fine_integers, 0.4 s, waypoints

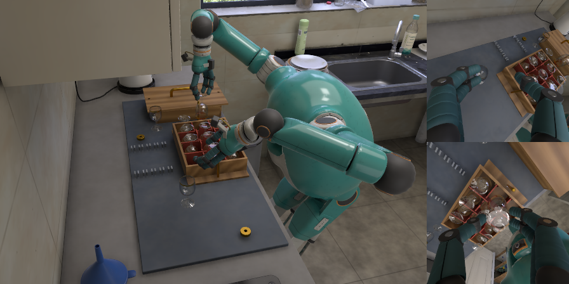R 399 -96 207, 0 1 -100, -70 -71 -1, 39, tips 0 -28 146, 12 27 146, -12 28 147. L 463 248 206, 52 -55 -65, -55 -80 25, 59, tips 0 39 146, 12 -38 146, -12 -37 147. Base. Camera 658 1084 828, -21 -80 -57, -97 24 2
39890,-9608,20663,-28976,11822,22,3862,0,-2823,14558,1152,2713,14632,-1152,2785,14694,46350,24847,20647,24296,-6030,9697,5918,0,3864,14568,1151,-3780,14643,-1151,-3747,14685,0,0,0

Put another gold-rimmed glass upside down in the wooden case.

39886,-9618,19526,-28976,11824,14,2370,0,-2392,14502,1151,2517,14659,-1152,2399,14627,47636,27059,14064,25335,-9142,10441,5931,0,3892,14571,1151,-3846,14646,-1151,-3777,14688,12,-3,1
